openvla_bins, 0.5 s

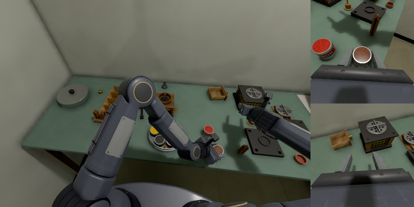R 483 17 761, 25 -22 94, 95 23 -20, 57. L 304 223 697, 78 18 60, 31 72 -62, 51. Base. Head 7 49. Camera 719, 0 -65 -76

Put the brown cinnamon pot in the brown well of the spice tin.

128 128 128 128 128 128 132 114 108 113 128 117 114 105 128 128 128 128 128
